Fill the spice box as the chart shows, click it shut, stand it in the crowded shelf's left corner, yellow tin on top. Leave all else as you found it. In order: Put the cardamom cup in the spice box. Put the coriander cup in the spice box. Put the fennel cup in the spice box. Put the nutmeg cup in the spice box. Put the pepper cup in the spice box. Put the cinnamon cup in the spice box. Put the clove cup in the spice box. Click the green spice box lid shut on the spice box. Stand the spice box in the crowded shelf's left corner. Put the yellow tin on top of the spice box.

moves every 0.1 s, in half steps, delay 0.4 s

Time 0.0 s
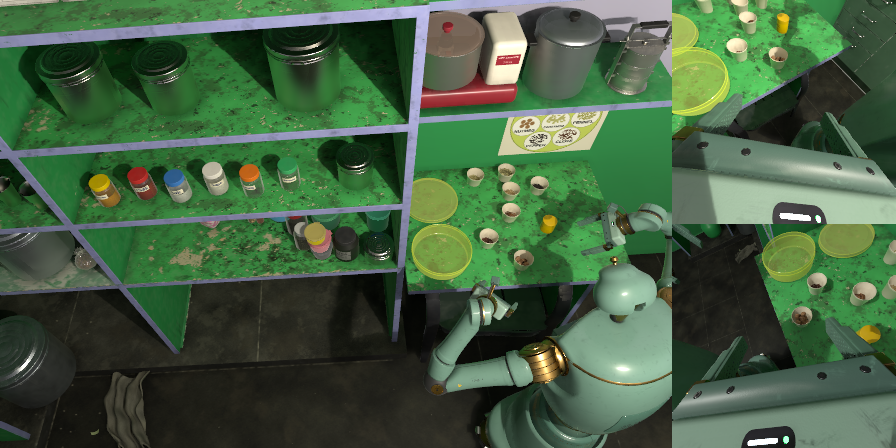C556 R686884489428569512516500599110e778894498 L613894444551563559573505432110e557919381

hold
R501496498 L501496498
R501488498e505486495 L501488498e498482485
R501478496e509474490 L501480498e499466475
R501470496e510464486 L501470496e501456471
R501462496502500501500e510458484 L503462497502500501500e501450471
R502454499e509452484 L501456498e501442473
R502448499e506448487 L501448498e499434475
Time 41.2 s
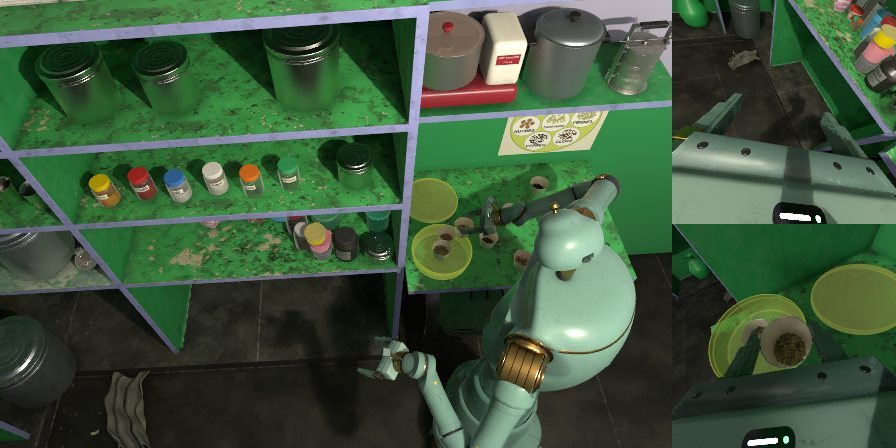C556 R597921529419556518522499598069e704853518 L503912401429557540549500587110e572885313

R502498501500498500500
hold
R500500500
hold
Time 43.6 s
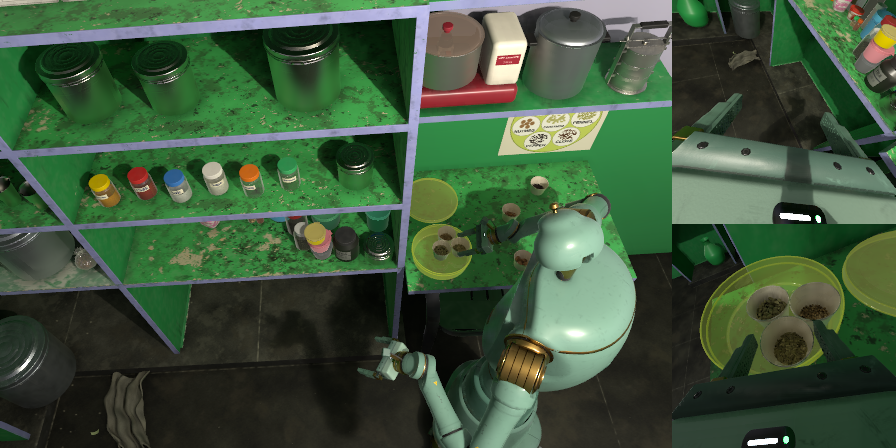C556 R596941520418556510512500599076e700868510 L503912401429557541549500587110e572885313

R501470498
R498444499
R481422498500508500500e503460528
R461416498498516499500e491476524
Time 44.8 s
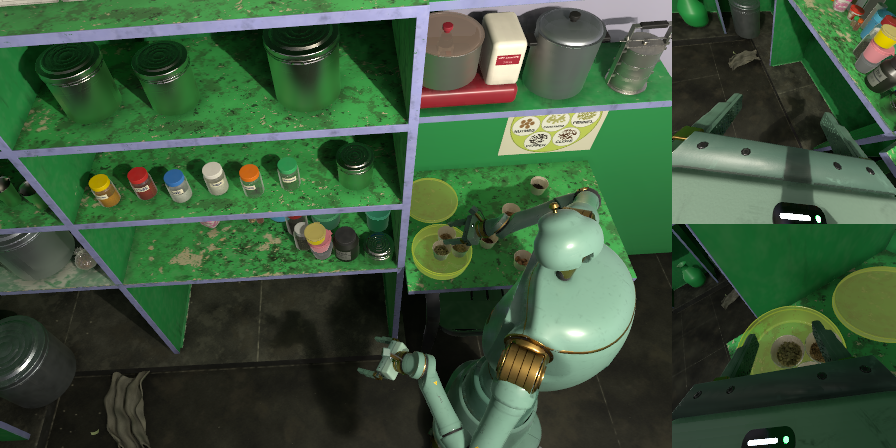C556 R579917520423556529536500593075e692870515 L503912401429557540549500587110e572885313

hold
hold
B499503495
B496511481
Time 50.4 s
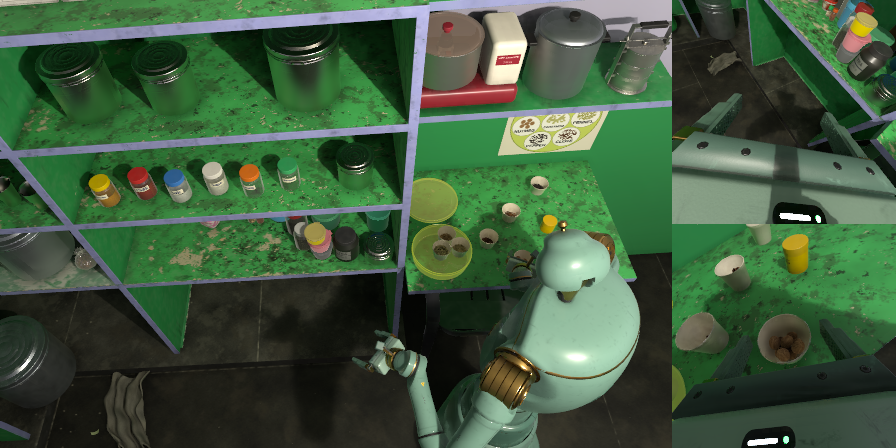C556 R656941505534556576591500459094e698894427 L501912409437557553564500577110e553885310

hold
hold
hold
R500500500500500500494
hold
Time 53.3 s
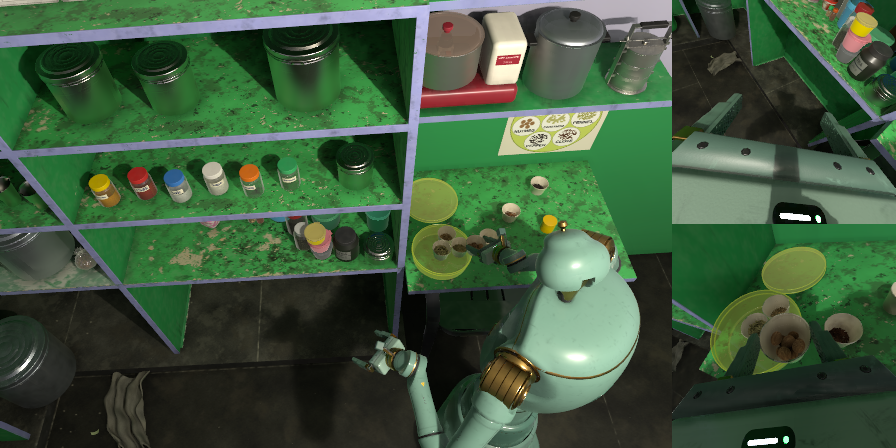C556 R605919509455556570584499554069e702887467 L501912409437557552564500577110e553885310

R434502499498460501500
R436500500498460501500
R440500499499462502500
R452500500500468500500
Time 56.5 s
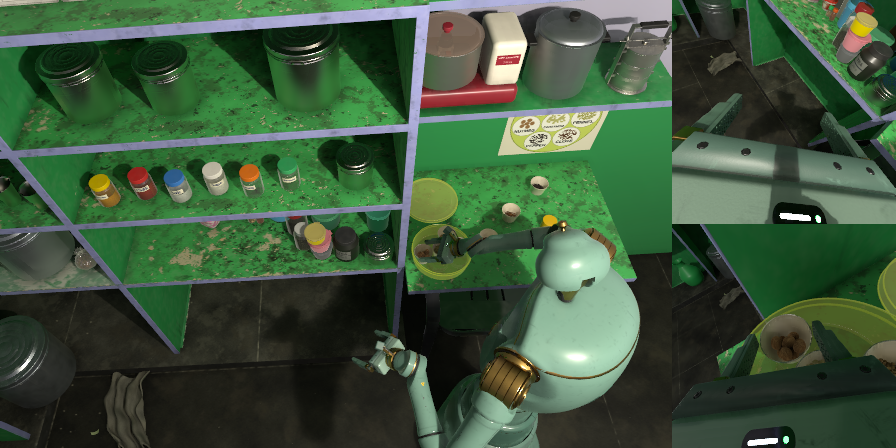C556 R560939514421556527532500595076e672884492 L501912409437557552564500577110e553885310

R597500562498532499500
R601504563498532499500
R599502563500532500500
R601502565501534498500
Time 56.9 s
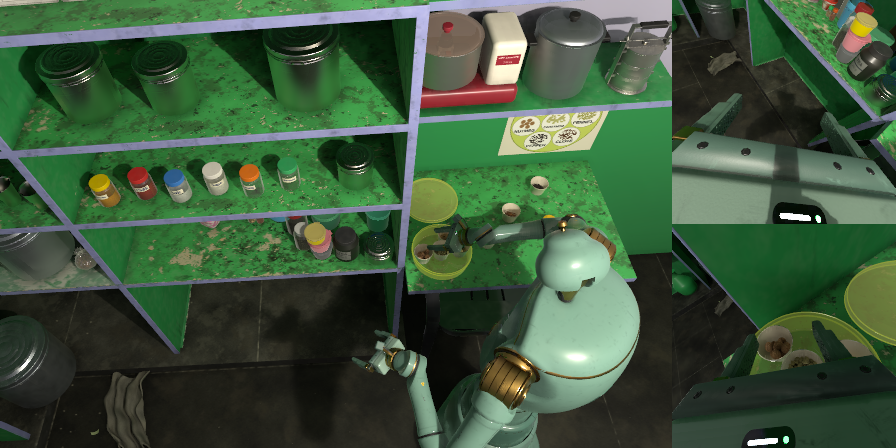C556 R570926521425556535542500591076e682878496 L501912409437557553564500577110e553885310

R599502563501532498500
R601504563500532500500e544484481
R602504562498534499500e540486479
R602504562499534498500
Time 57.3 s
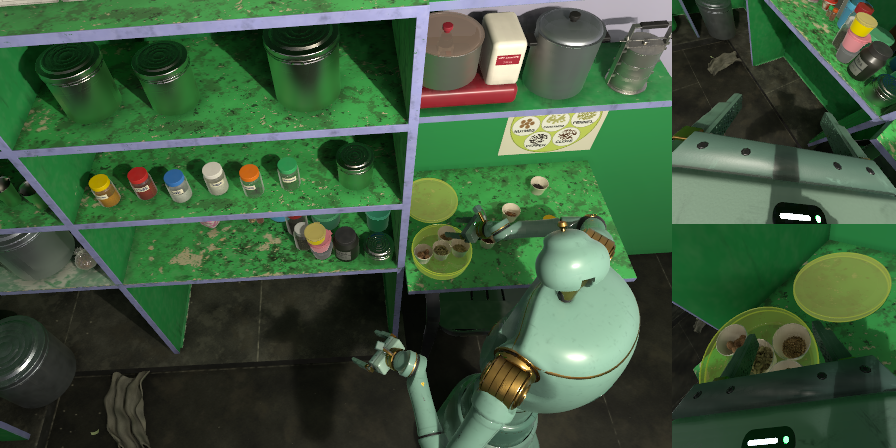C556 R591926534435557550561501579076e695874493 L501912409437557553564500577110e553885309

R604502562501534498500
R604502562500532500500
R602502562500532500500
R602504560499534498500
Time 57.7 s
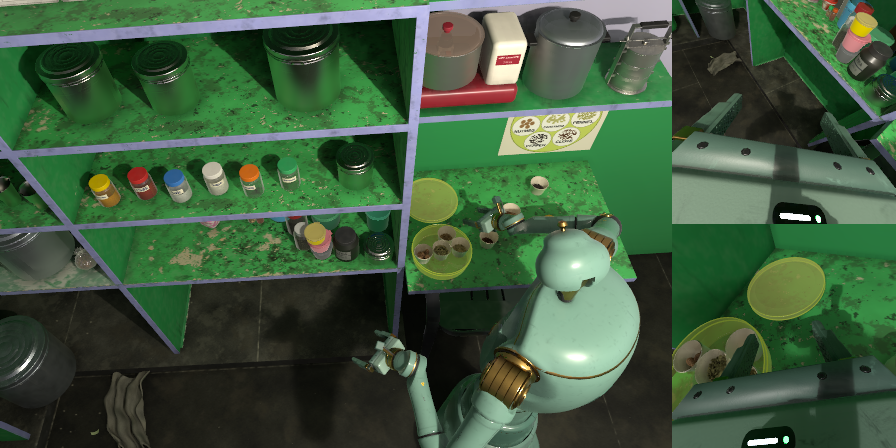C556 R612927547448558563578502563076e705870489 L501912409437557553564500577110e553885309

R604504560499534498500e515492491
R602502560499532498500
R605504558498534499500
R603502558501532498500
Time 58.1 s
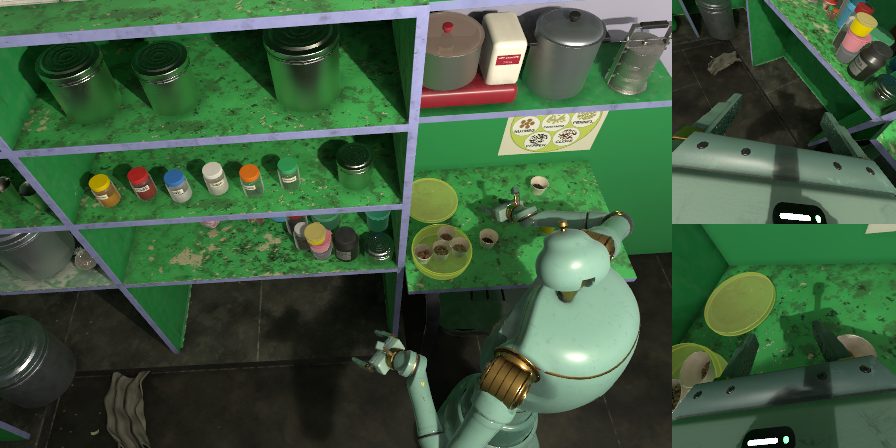C556 R633927560464558573590502543076e711865488 L501912409437557553564500577110e553885309

R605504558499532498500
R605502558498534499500
R601500555500534500500
R598502554501532498500e485506511
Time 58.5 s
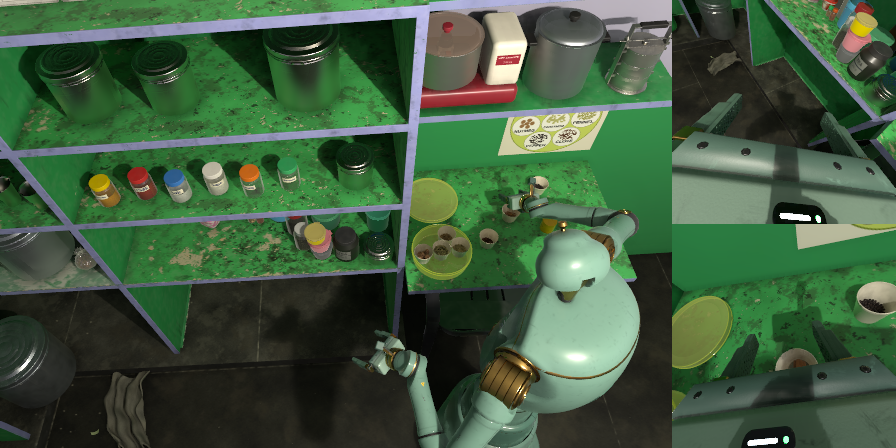C556 R655927573483559579598501521076e713862487 L501912409437557553564500577110e553885309

R582502544499526498500e483508510
R562502531498520499500
R533500515
R511500505
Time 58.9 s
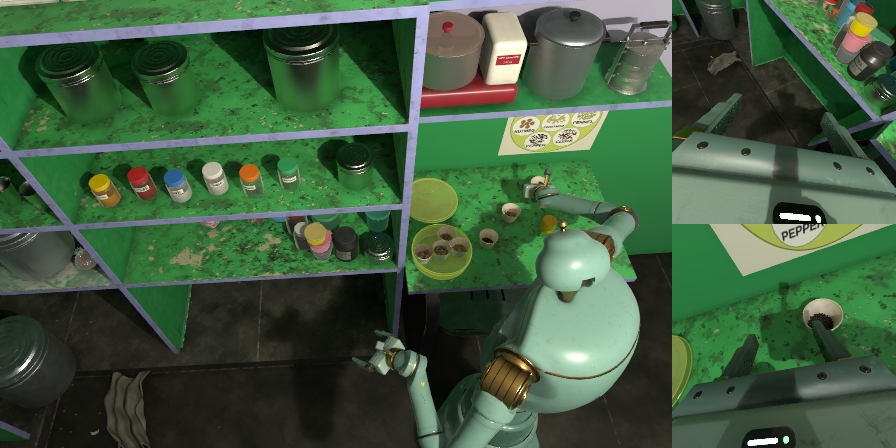C556 R677928586502560580600501497076e713861489 L501912409437557553564500577110e553885310

hold
hold
R502518507500502500519
R507534514
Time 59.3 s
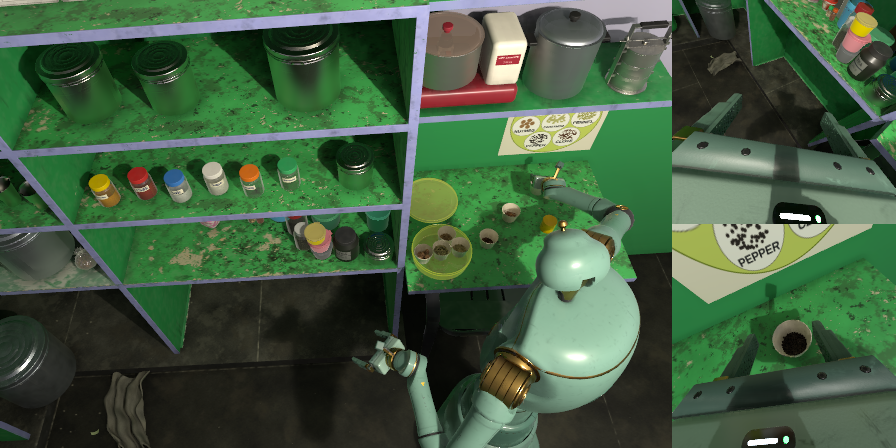C556 R690928593513560579599500483076e710861491 L501912409437557553564500577110e553885310

R508544519
R506546516
R507542514
R505536512
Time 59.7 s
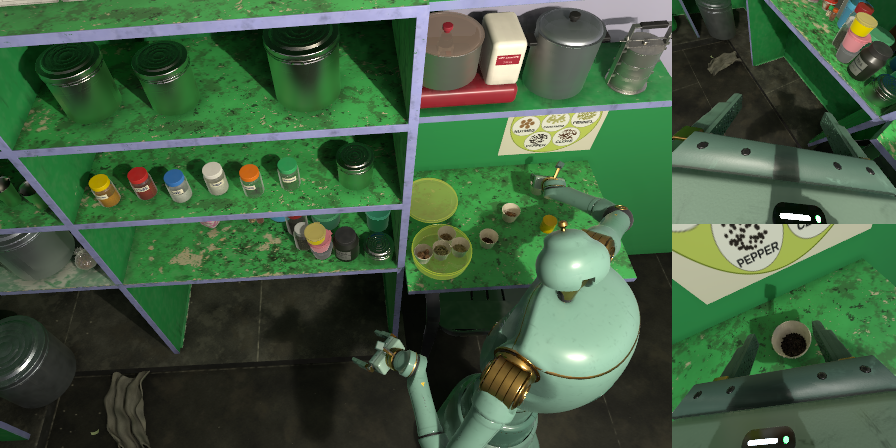C556 R690929594514560579598500483087e709862492 L501912409437557553564500577110e553885310

R502522507
hold
hold
hold
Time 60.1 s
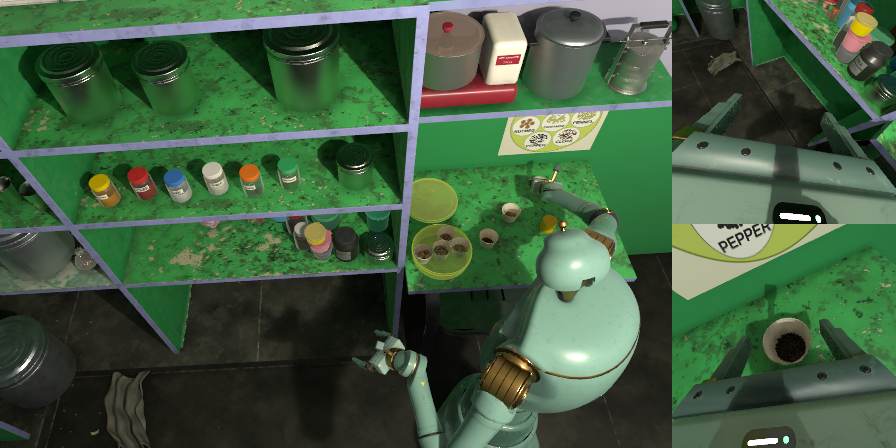C556 R692938597514560579598500482095e701869494 L501912409437557552564500577110e553885310

R500498500
hold
R500498500500500500471
hold
hold
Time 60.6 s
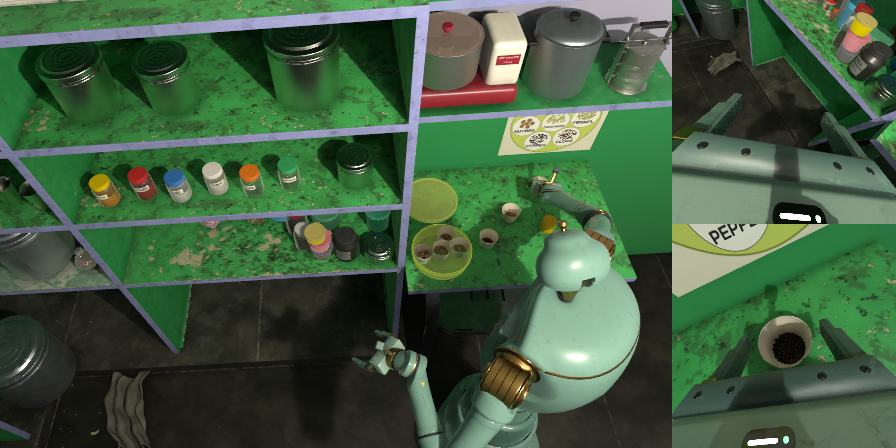C556 R692941598514560579598500482095e697871494 L501912409437557553564500577110e553885310

hold
hold
R500500500500500500493
R500500500500500500504
hold
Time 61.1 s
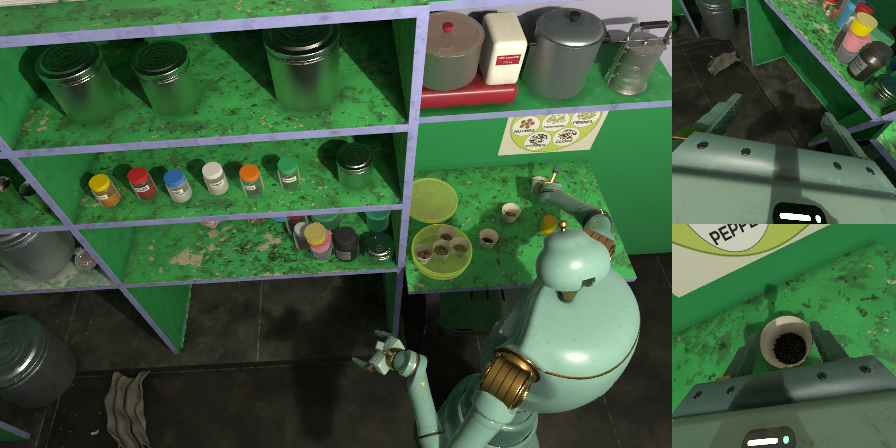C556 R692941598514560579598500482071e697870494 L501912409437557552564500577110e553885310

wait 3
R500472500
R500442500
R499414498
R492402492500498500500
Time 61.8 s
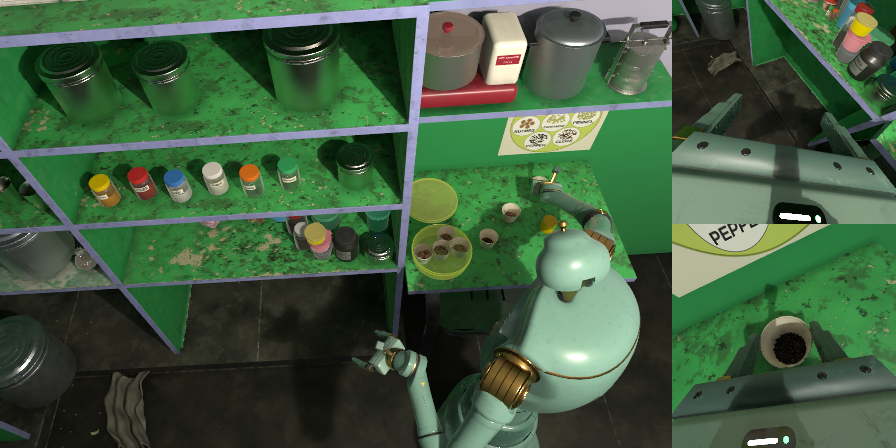C556 R692941598514560579598500482070e697870494 L501912409437557553564500577110e553885310

R465414474e551438495
R441442456e534468488
R424468441500498500500e519498484
R418488435
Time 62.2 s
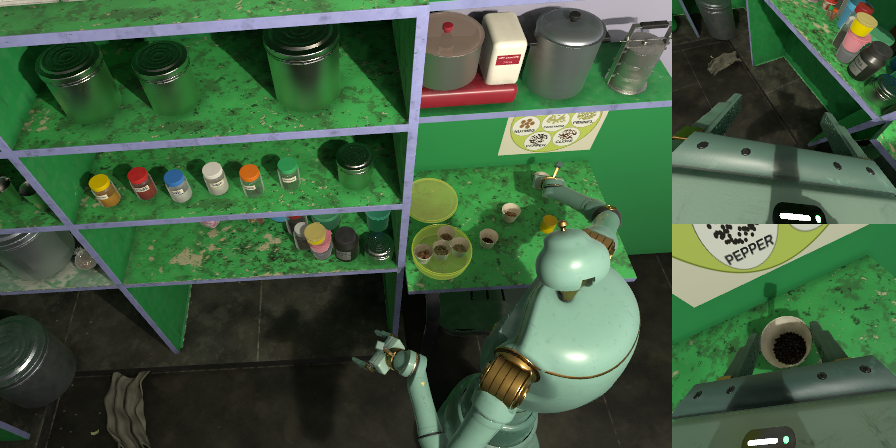C556 R692931598514560579598500482070e705863494 L501912409437557553564500577110e553885310

R416500433500498500500
R416502435
R416502435500498500500
R414502432
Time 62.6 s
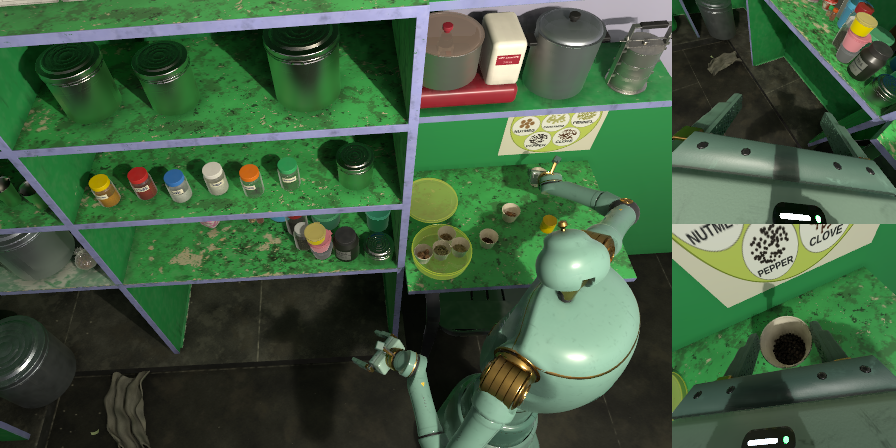C556 R682918590513560579599500483070e713855493 L501912409437557552564500577110e553885310

R416502433500498500500e468558479
R416504433500498500500e462562478
R416504433500496500500e456562478
R416502433
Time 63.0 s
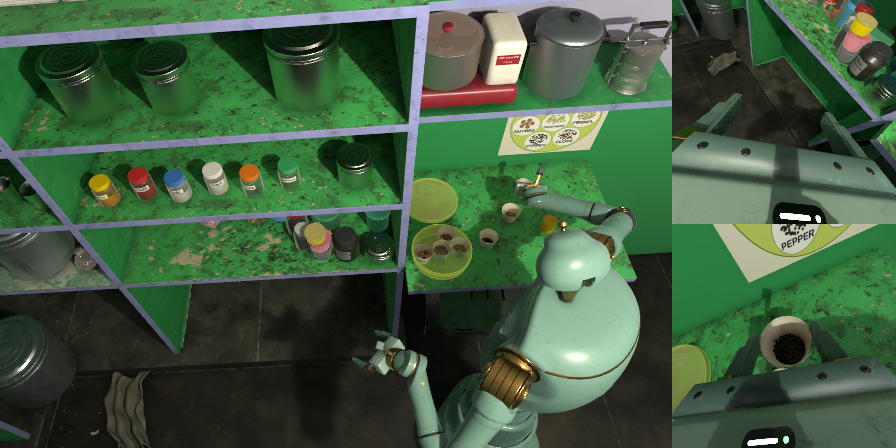C556 R664918576512560579599500485070e711863489 L501912409437557552564500577110e553885310

R418502435
R416504435500498500500
R414504432
R418502433500498500500
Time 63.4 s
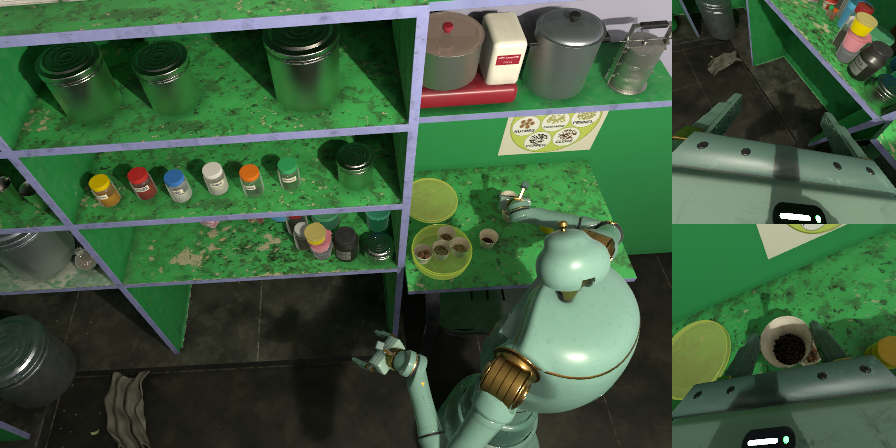C556 R646919561511560579599500486070e703876485 L501912409437557552564500577110e553885310

R416504433
R418504435500498500500
R416504435
R416504433498498499500
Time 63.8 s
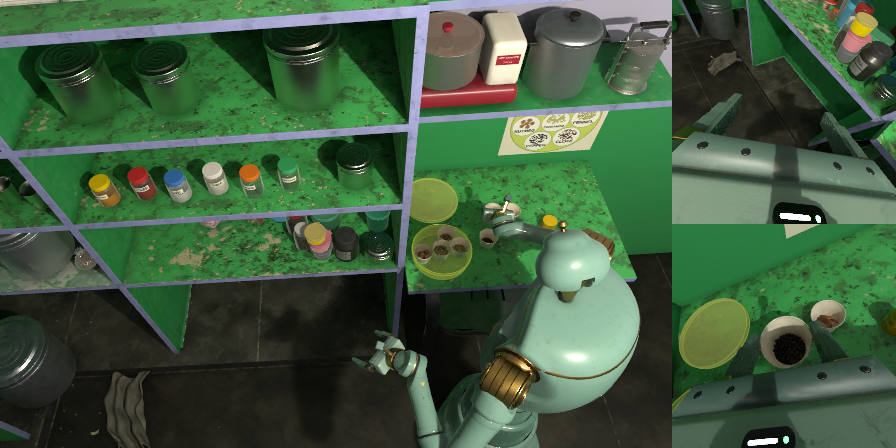C556 R628919547510560579599500488070e691888479 L501912409437557552564500577110e553885310

R416504433
R416504433500496500500
R416504433
R418504433
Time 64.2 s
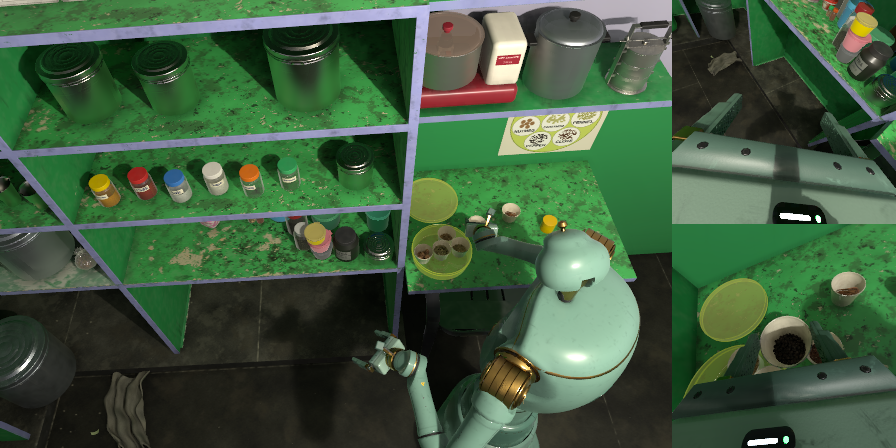C556 R610920533509560580599500489070e674896471 L501912409437557552564500577110e553885310

R416504433498498501500
R420502436
R433502448500498500500
R452502463500498500500
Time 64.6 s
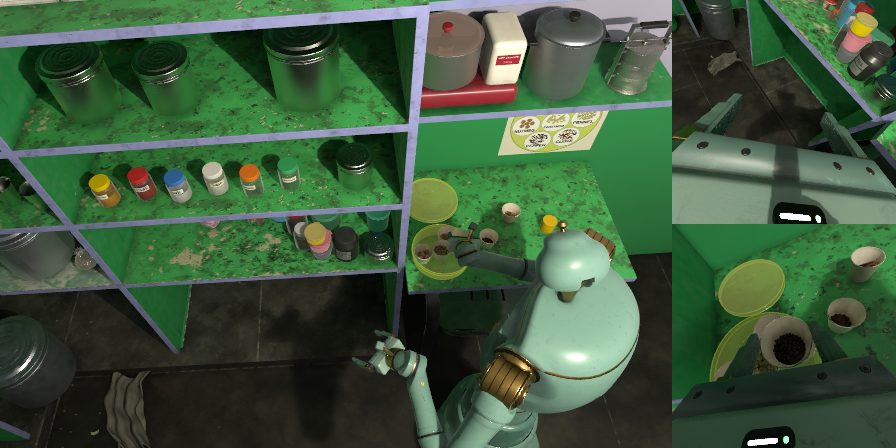C556 R592921518508560580600500491070e658900463 L501912409437557552564500577110e553885310

R476500479
hold
hold
hold
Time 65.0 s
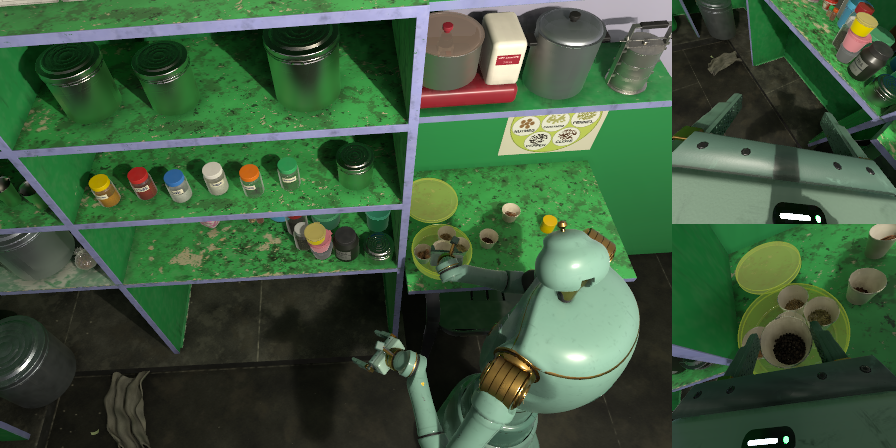C556 R575921505507560580600500491070e643900454 L501912409437557552564500577110e553885310

R500500500
hold
hold
R500526500
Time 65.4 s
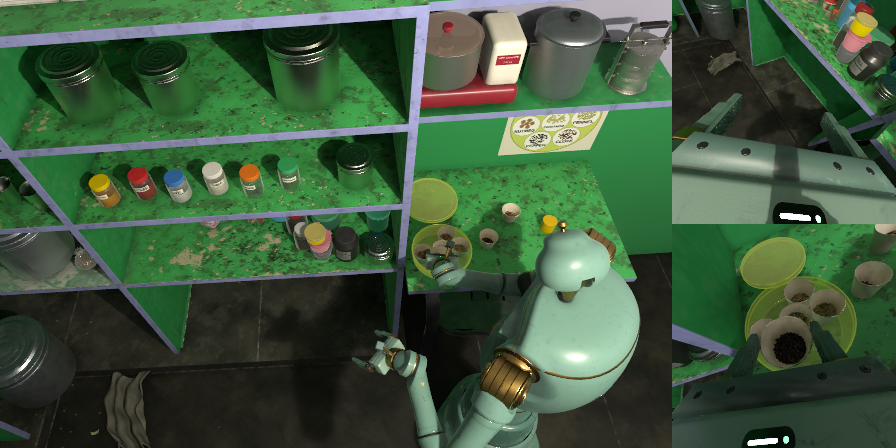C556 R572921502506560580600500492070e640899453 L501912409437557552564500577110e553885310

R498552501
R498568501
R498572499
R498558499e499496512
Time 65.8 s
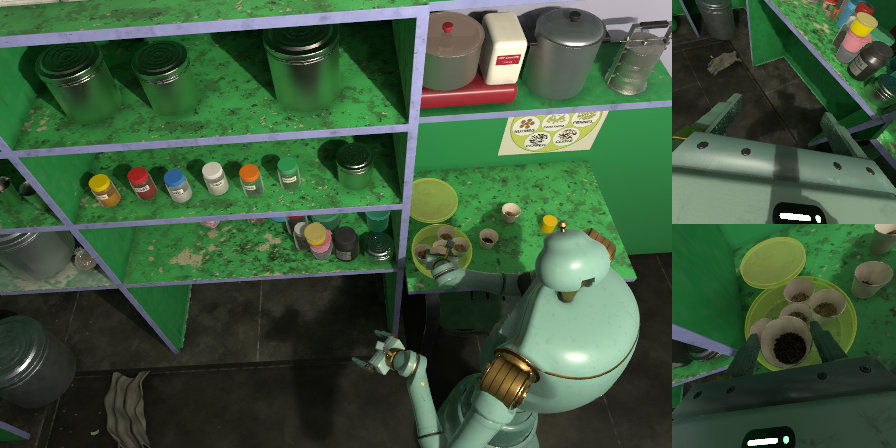C556 R572921502506560580600500492070e640899453 L501912409437557553564500577110e553885310

R500540500e497496512
R500520500
hold
hold
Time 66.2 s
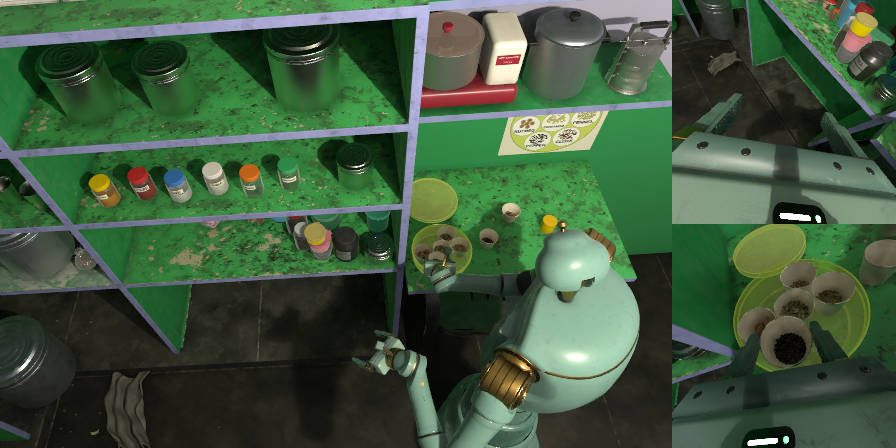C556 R572932503507560580600500492070e640899454 L501912409437557552564500577110e553885310

hold
hold
R501502498500500500510
R501502498498500499505
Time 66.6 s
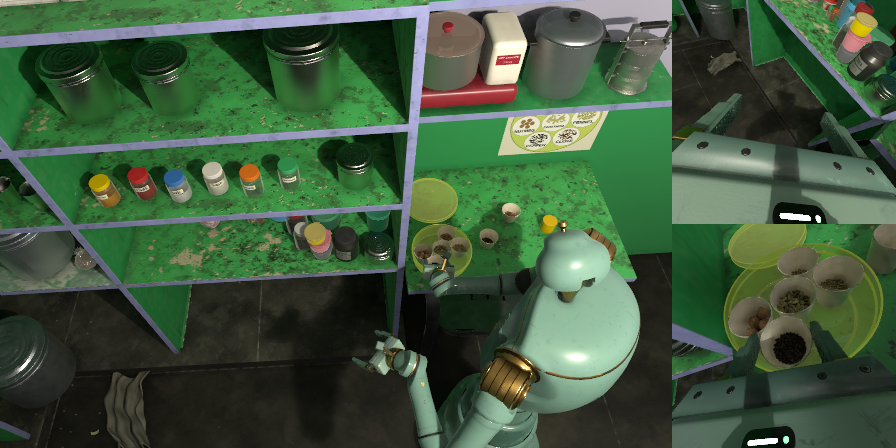C556 R571940503506560580600500492070e640899456 L501912409437557553564500577110e553885310

hold
R500498500500500500500
hold
hold
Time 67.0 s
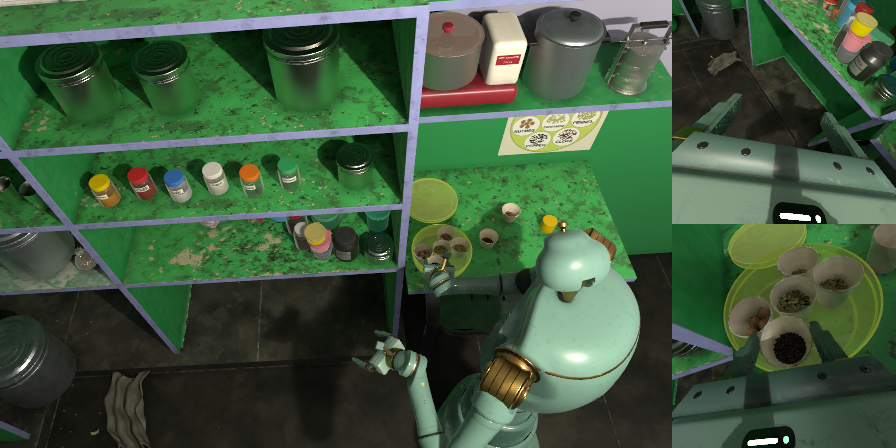C556 R571940503506560580600500492079e640899456 L501912409437557553564500577110e553885310

R502484501
R501460502
R512440509
R530430520
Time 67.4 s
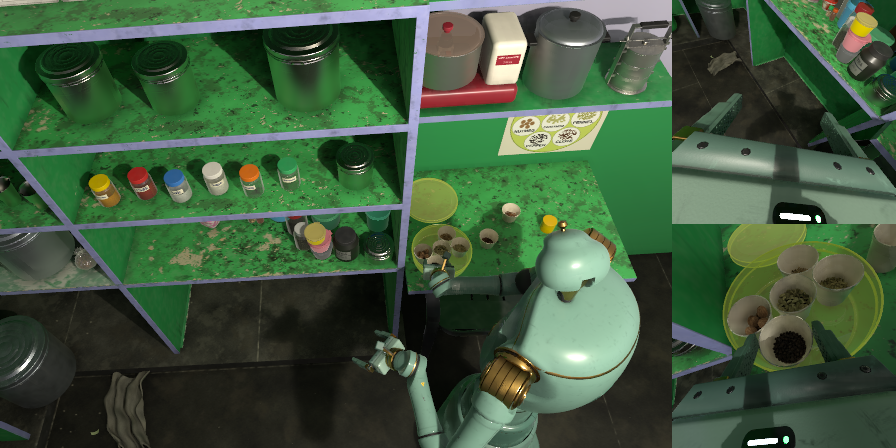C556 R571940503506560580600500492075e640899456 L501912409437557553564500577110e553885310

R555444535
R574472548
R586494558500502500500
R588502560
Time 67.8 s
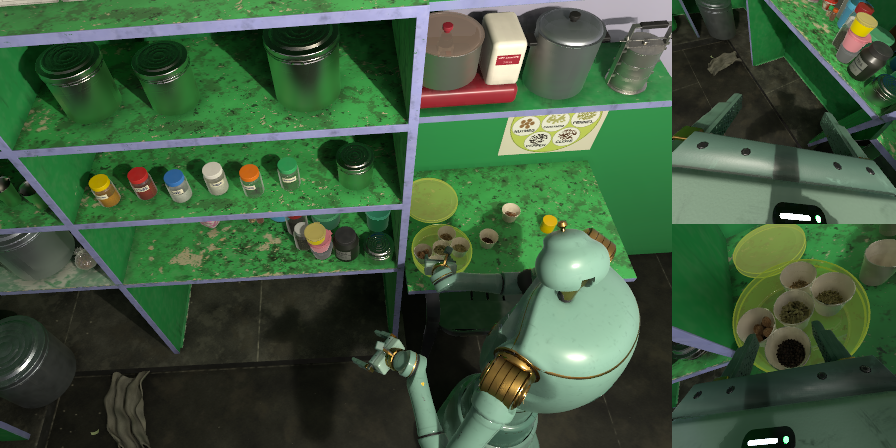C556 R573931504506560579600500492075e641899455 L501912409437557553564500577110e553885310

R588502558498502499500e583492540
R588500558
R588500560
R586502558
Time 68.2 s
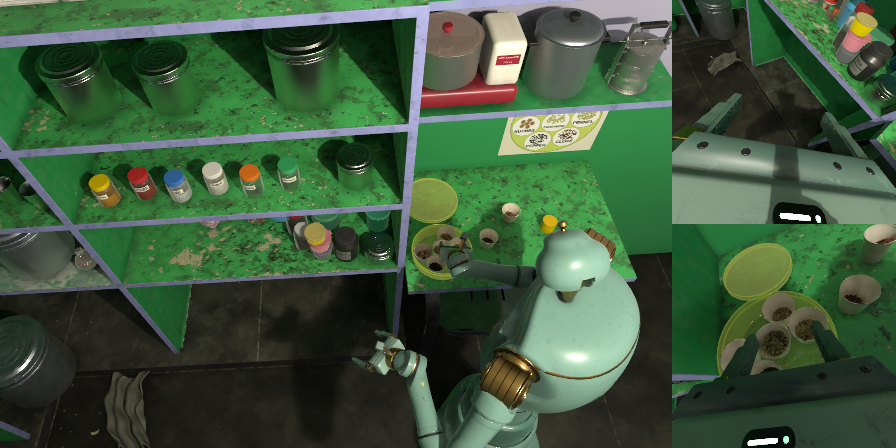C556 R588925514506561579600500492075e654901460 L501912409437557553564500577110e553885310

R586502558500502500500
R585502555
R585500555498502499500
R586500558
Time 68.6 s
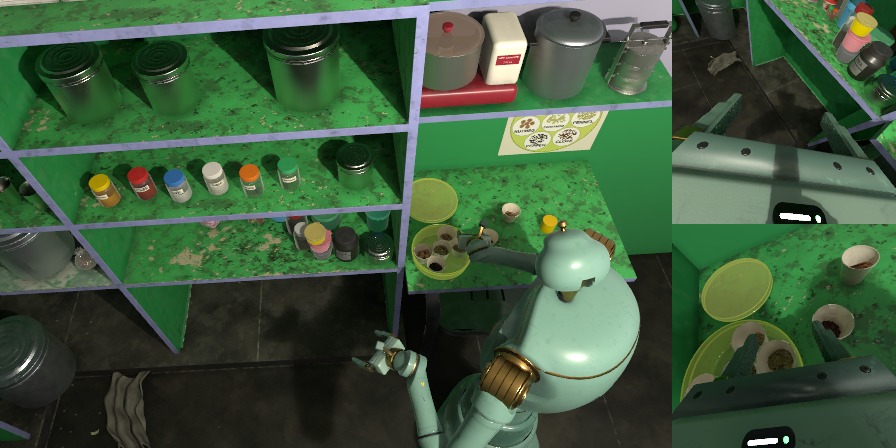C556 R607926527507562578600500491075e672898468 L501912409437557553564500577110e553885309

R586502558498500501500
R586502558
R586502558
R584502557498502499500
